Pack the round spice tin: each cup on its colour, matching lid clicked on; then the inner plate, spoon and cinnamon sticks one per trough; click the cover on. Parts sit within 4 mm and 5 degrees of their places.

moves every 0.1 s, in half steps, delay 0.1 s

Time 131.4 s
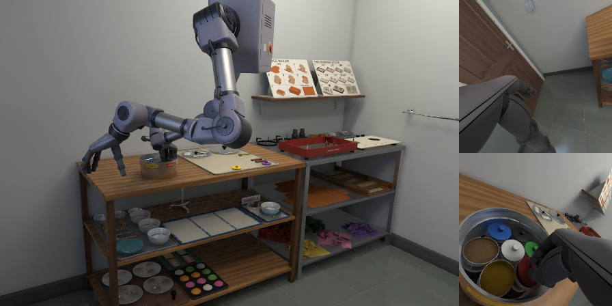C514 R421625712500600508531493595005t515537624i521557625m505557625r488543555l472540551e485549658 L400584546500600500596500472096t515512623i526395624m505394625r484394622l460398603e499542511

R503516499
R506522497
R511528493
R517534491
R517536491
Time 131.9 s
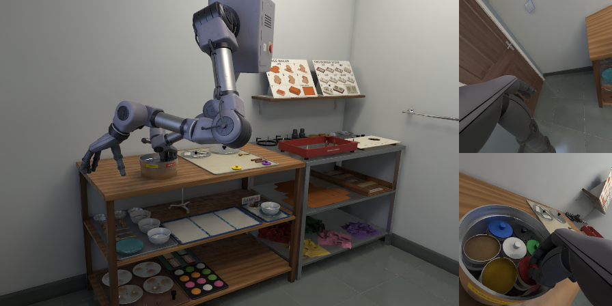C514 R421627712499600508531492595005t515538624i521558625m505557625r488543555l472540551e484548658 L400584546500600500596500472096t515512623i526395624m505394625r484394622l460398603e500542511

R516534493
R509518496
R503500499
R500488500
R500478500
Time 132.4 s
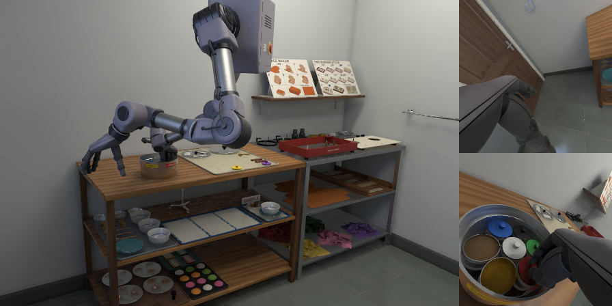C514 R421626712500600507531493595005t515537624i521557625m505557625r488543555l472540551e484549658 L400585546500600500596500472096t515512623i526395624m505394625r484394622l460398603e499542511

R497482501
R500494500
hold
hold
R500506500t503525490i499487495m500488494
R497514501t501511496i500494498m500494498
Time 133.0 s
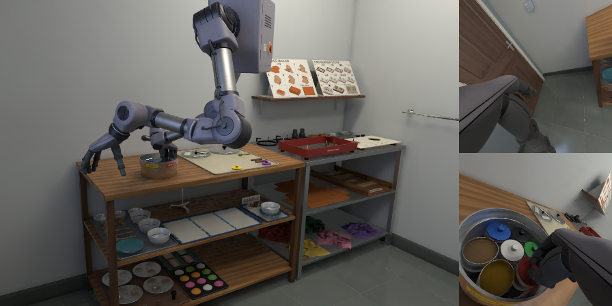C514 R421623712500600508530493595005t515537624i521557625m505557625r488543555l472540551e485549658 L400584546500600500596500472096t515512623i526395624m505394625r484394622l460398603e499542511

R499514502t500500499i500501500m500499500
R499510502t500501500i500499500m500499500
R500504500t500501500i500500499m500500499
Rt500501500i500500499m500501500
R501500498t500500499i500502499m500502499
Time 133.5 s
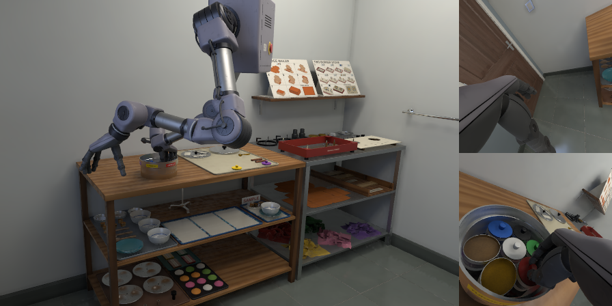C514 R421626712500600508531493595009t514535624i521559626m505558626r488543555l472540551e484548658 L400584546500600500596500472096t515512623i526395624m505394625r484394622l460398603e499542511

R500494500t500496499i501505500m500506499r500500501
R500474500t500494499i501507500m500507499r500498505l500499504
R503452502500498500500t501495500i500504500m500505500r500497506
R521434507500494500500m500501501r500498506l500499505
R540428518500492500500t500497501i500502501m500502501r500500505l500499504
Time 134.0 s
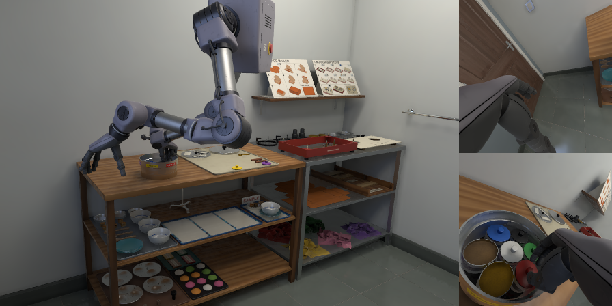C514 R421621712500600508530493595021t515530623i522565625m505565625r489541560l473539554e486549657 L400584546500600500596500472096t515512623i526395624m505394625r484394622l460398603e499542511

R567456531500490500500t500497501r500500504l500499504
R587490541499490497500m500502500
R599510545499490497500
R601516546500488500500r500500501
R597516544500488500500
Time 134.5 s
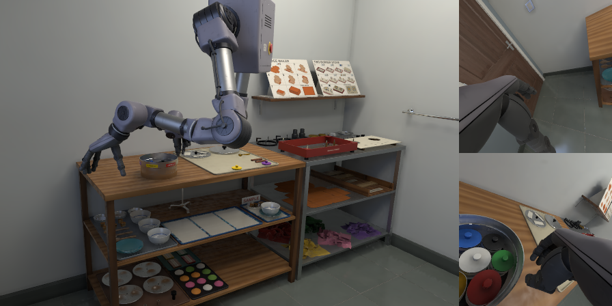C514 R440612721500600507521493598026t515526624i522567626m505567625r489540565l473538559e508554659 L400584546500600500596500472096t515512623i526395624m505394625r484394622l460398603e499542511

R597516544498488499500
R597518544498490499500
R599518545501490498500
R597518544500490500500
R597516544498488499500
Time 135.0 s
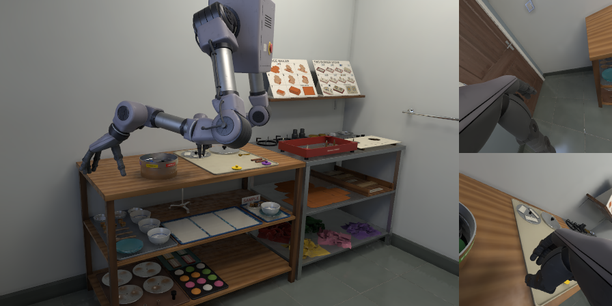C514 R466616733500600506510494599027t515526625i522567626m505567625r489540566l473538559e536551670 L400584546500600500596500472096t515512623i526395624m505394625r484394622l460398603e499542511

R599516545498488499500
R595516543500490500500
R598518542501490498500
R595518543498490499500
R592526541498490499500
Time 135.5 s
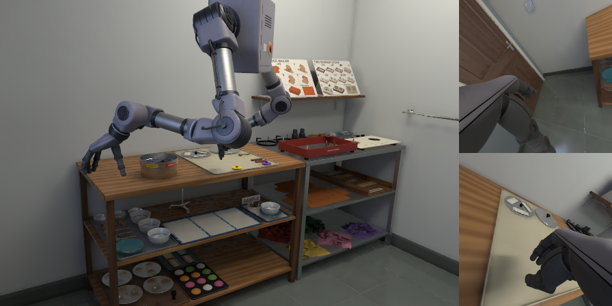C514 R493621745500600505500495600027t515526625i522567626m505567625r489540566l473538559e559538684 L400584546500600500596500472096t515512623i526395624m505394625r484394622l460398603e499542511

R580532537500490500500
R558538524500492500500
R537536516500494500500
R517522507
hold
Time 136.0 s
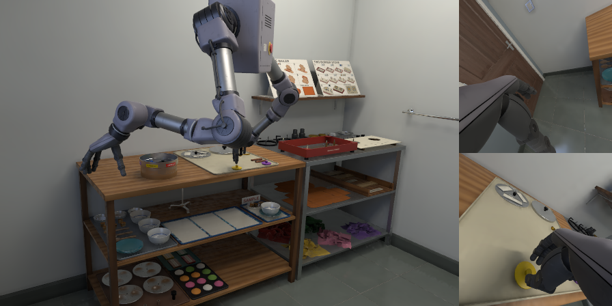C514 R512630753500600504491496600027t515526625i522567626m505567625r489540566l473538559e566531691 L400584546500600500596500472096t515512623i526395624m505394625r484394622l460398603e499542511

R500502500
hold
hold
R500508500t500502500i500497500m500498500
R497516501499500497500t500504499i500496499m500498499
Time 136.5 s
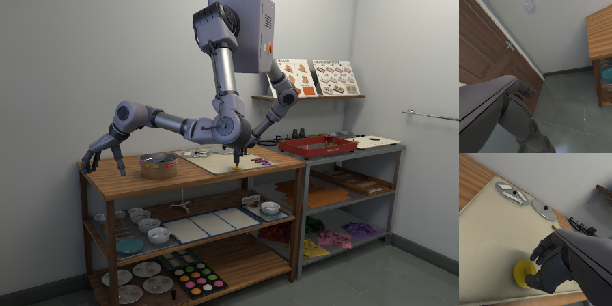C514 R512631754500600504491496600027t515526625i522567626m505567625r489540566l473538559e565531691 L400584546500600500596500472096t515512623i526395624m505394625r484394622l460398603e499542511

R497520501t501513497i499492498m500494498r500500498l500500499
R497518501500500500500t500502500i500496500m500497500r500501500l500500501
R503512499t500501501i500497501m500497501r500500501
Rt499499501i500497500m500497501r500500501
R500500500t500503500i499494499m500495500
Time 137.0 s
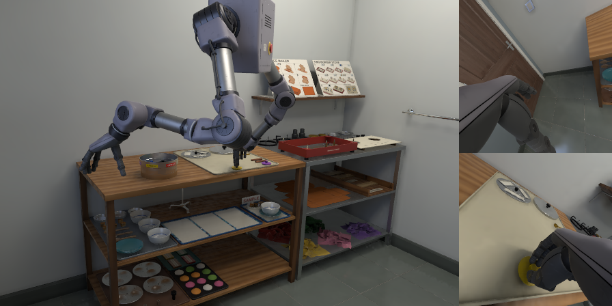C514 R512635754500600504491496600015t515532624i522561626m505563625r489540566l473538560e562534689 L400584546500600500596500472096t515512623i526395624m505394625r484394622l460398603e499542511

Rt500504500i499494500m500495500
R498496499t500502500i500498500m500495500
R497478501500496500500t500501500m500499500
R492456498500490500500t501512496i500494497m500495497r500500498l500500498
R472438489500480500500t503522492i499489496m500491495r500500497
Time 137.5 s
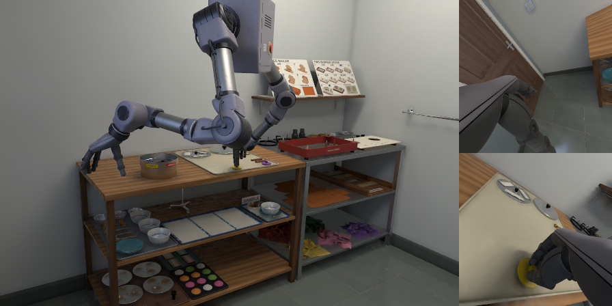C514 R512633753500600504490496599009t515533625i521557626m505557626r489540566l473538560e564533690 L400584546500600500596500472096t515512623i526395624m505394625r484394622l460398603e499542511

R448434477500470500500t502520493r500500497l500500497
R424450468500466500500t502520492r500500497
R412470461500464500500t503522491i499489495m500490495r500500497l500500498
R404482459500464500500t503524490i499488495m500489494r500500497l500500498
R405484460500466500500r500500497l500500498
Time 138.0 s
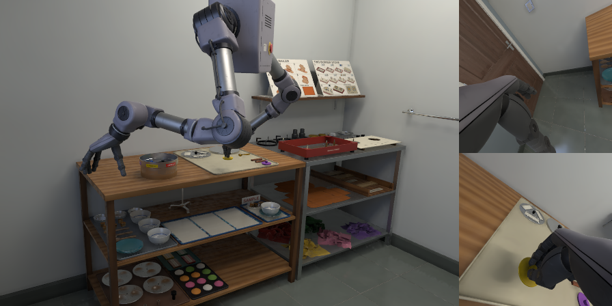C514 R496619747499600504464496593005t515536624i521555625m505557625r489540562l473538556e568528692 L400584546500600500596500472096t515512623i526395624m505394625r484394622l460398603e499542511

R402482458499464502500t503525489i499487494m500488493r500501497l500500498
R404484459499464502500r500501497l500501498
R402484458500464500500l500501498
R404484459500464500500i499487495r500501498l500501498
R405482460500464500500
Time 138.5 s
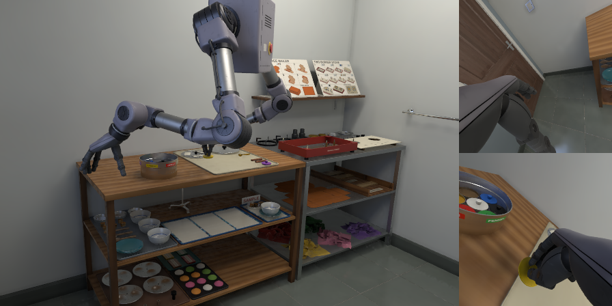C514 R470615735498600504436496576005t515536624i521555625m505557625r488541557l473539553e557539685 L400584546500600500596500472096t515512623i526395624m505394625r484394622l460398603e500542511

R404482459500464500500
R402482458500464500500m500487494r500501500l500501499
R405484460500464500500
R405482460500462500500
R405482460500464500500
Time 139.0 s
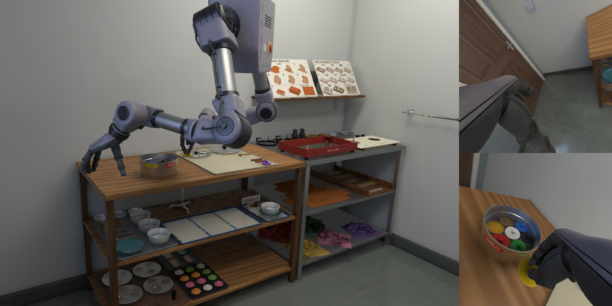C514 R444611724497600503414496551005t515536623i521555625m505557625r488543556l472540551e539549678 L400584546500600500596500472096t515512623i526395624m505394625r484394622l460398603e500542511

R407484461500464500500
R404484459500464500500
R409492462500466500500
R415502463500468500500
R435514472500474500500
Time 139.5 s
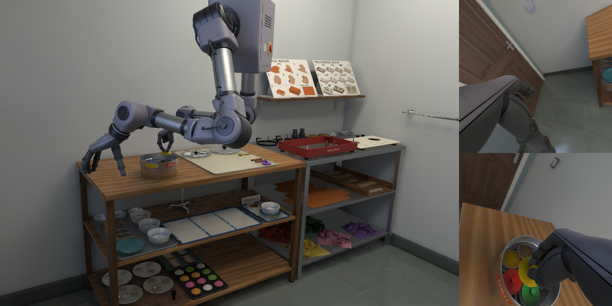C514 R418607713496600502402496519005t515536623i521555625m505557625r488543556l472540551e516553673 L400584546500600500596500472096t515512623i526395624m505394625r484394622l460398603e500542511

R457522482500482500500
R480518491500490500500
hold
hold
hold
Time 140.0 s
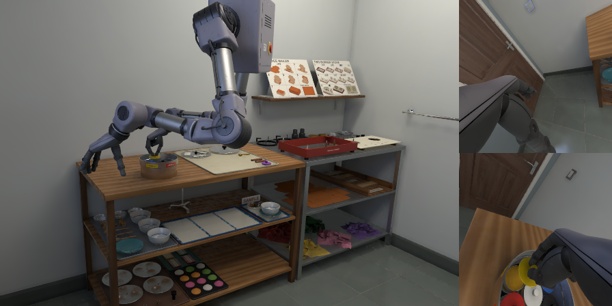C514 R407610708496600502400496505005t515536623i521555625m505557625r488543556l472540551e505553672 L400584546500600500596500472096t515512623i526395624m505394625r484394622l460398603e499542511

hold
R501532503495500504500
R502560504491500508500
R503556502
R500540500
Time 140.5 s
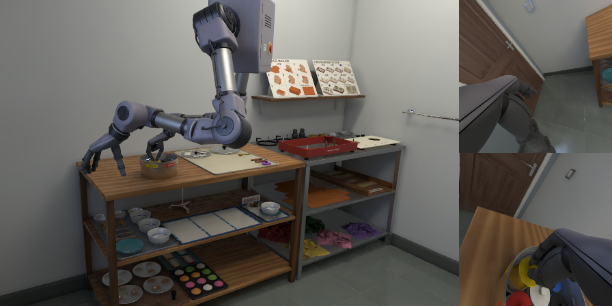C514 R408618709493600498400493505005t515536623i521555625m505557625r488543556l472540551e505553674 L400584546500600500596500472096t515512623i526395624m505394625r484394622l460398603e499542511

R498528496
R499520495
R500518496
R499516497
R504518498
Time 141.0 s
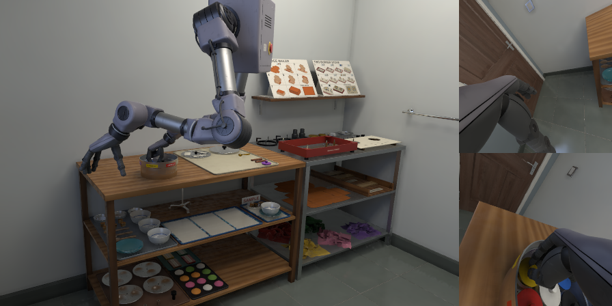C514 R407625708492600498400493505005t515536623i521555625m505557625r488543556l472540551e503552673 L400584546500600500596500472096t515512623i526395624m505394625r484394622l460398603e499542511

R509522496
R514528496
R517534494
R518534492
R516530493
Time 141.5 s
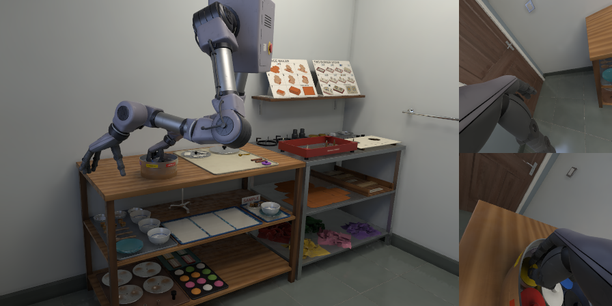C514 R407627708491600498401491505004t515537623i521555625m505557625r488543556l472540551e503552673 L400584546500600500596500472096t515512623i526395624m505394625r484394622l460398603e500542511

R509516496
R501498498
R500486500
R499478502
R499482502
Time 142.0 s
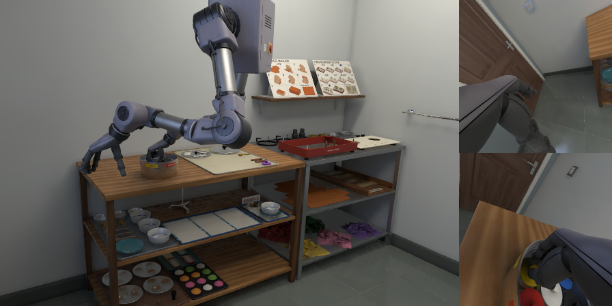C514 R408625707493600498400493505005t515537623i521555625m505558625r488543556l472540551e502553673 L400584546500600500596500472096t515512623i526395624m505394625r484394622l460398603e499542511

hold
R500498500
hold
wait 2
R500500500t503523490i499487495m500488494
R499508497t501512496i500494498m500494497
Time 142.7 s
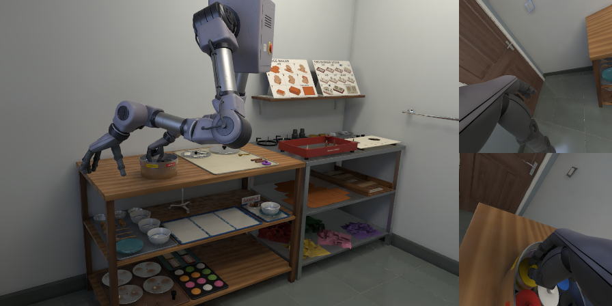C514 R408623708492600498400493505005t515537623i521555625m505558625r488543556l472540551e503552673 L400584546500600500596500472096t515512623i526395624m505394625r484394622l460398603e499542511

R499514497t500499500i500500499m500499500
R499514497i500501500m500501500
R500510500t500501500i500499500m500499500
R500506500i500499500m500500499
Rt500501500i500500499m500501500
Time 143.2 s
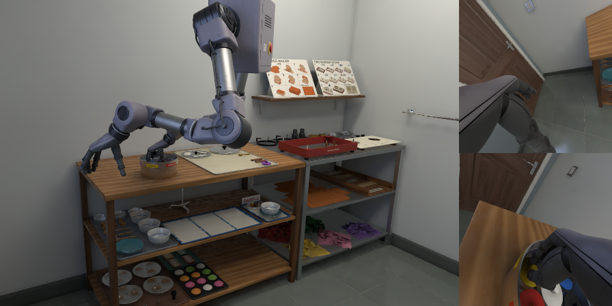C514 R407626707492600498400493505009t515534624i521557626m505559626r488543556l472540551e502552673 L400584546500600500596500472096t515512623i526395624m505394625r484394622l460398603e499542511

R500498500t500497499i500505499m500505499
R500494500t500494500i501509500m500506500r500498504l500499503
R500474500500502500500t501494500i501508500r500497506l500499504
R504452500500506500500t500497500i500504500m500502500r500498507l500499504
R518432508500518500500t500500501i500500501r500499506l500499504
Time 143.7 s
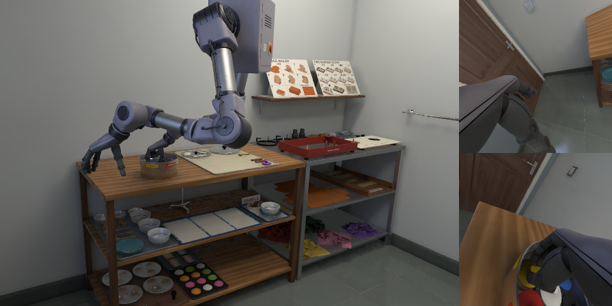C514 R407623707492600498400492506020t515529624i522564625m505565625r489541560l473539554e503553673 L400584546500600500596500472096t515512623i526395624m505394625r484394622l460398603e499542511

R538428517500530500500t500498500i500502500m500502500l500499504
R566450530500536500500t500498500i500502500r500500502l500499503
R583484540500536500500t500498500
R593502546501538498500m500501500
R593508546501538498500l500500501
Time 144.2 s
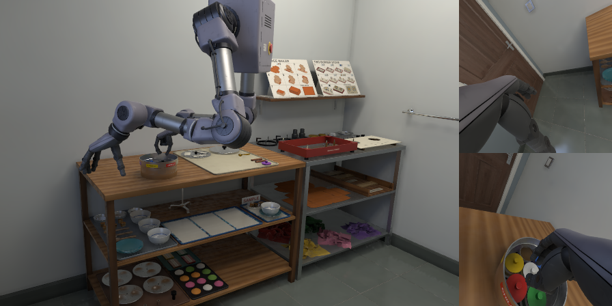C514 R420610713492600500405492531025t515527624i522567625m505567625r489540566l473538559e520553672 L400584546500600500596500472096t515512623i526395624m505394625r484394622l460398603e499542511

R593512546500538500500
R593512546500538500500
R596512546501538498500
R594510545501538498500
R592510545500538500500
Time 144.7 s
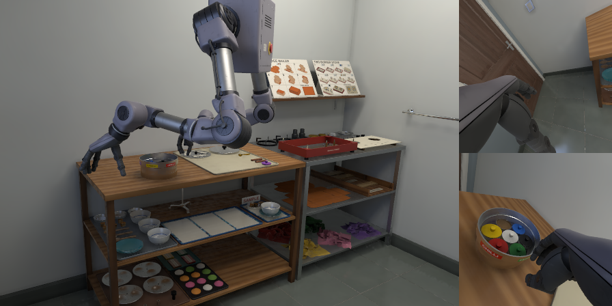C514 R446612726493600503422493562026t515526624i522567625m505567625r489540566l473538560e541549677 L400584546500600500596500472096t515512623i526395624m505394625r484394622l460398603e499542511

R592512545500538500500
R593512546499538497500
R593510546499538497500
R592510545501538498500
R593512544500538500500
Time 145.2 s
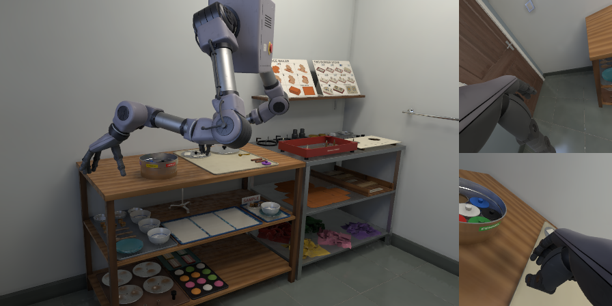C514 R472615739496600504449494586026t515526624i522567625m505567625r489540566l473538560e557539685 L400584546500600500596500472096t515512623i526395624m505394625r484394622l460398603e499542511

R592512545500538500500
R593510546501538498500
R593510546501538498500
R592512545498538499500
R593510546498538499500
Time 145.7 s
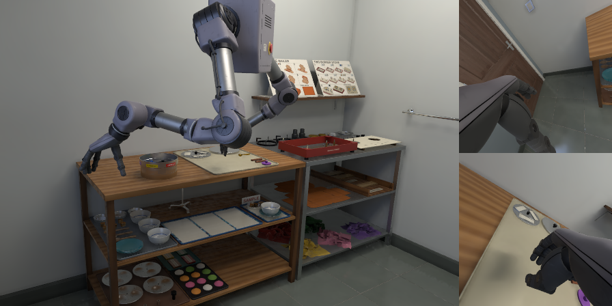C514 R497618752498600506482494598026t515526624i522567625m505567625r489540566l473538560e566529694 L400584546500600500596500472096t515512623i526395624m505394625r484394622l460398603e499542511

R592510545500538500500
R592510545501538498500
R592510545499538497500
R592510545498538499500
R593510546500538500500
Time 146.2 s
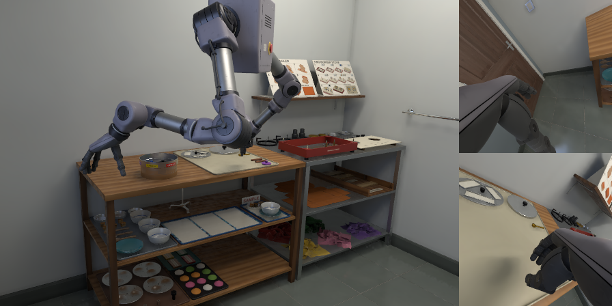C514 R523621764500600505518495598026t515526624i522567625m505567625r489540566l473538560e569521701 L400584546500600500596500472096t515512623i526395624m505394625r484394622l460398603e499542511

R593510546501538498500
R594512545499538497500
R588518543498536499500
R577526539500534500500
R559534529501528498500
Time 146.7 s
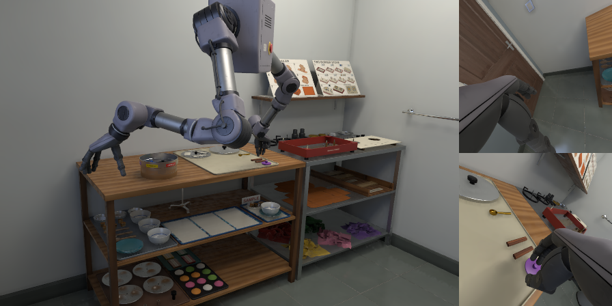C514 R548624777502600503551496586026t515526624i522567625m505567625r489540566l473538560e567519706 L400584546500600500596500472096t515512623i526395624m505394625r484394622l460398603e499542511

R538536517499520497500
R517522507499510497500
R503508502500504500500
hold
hold
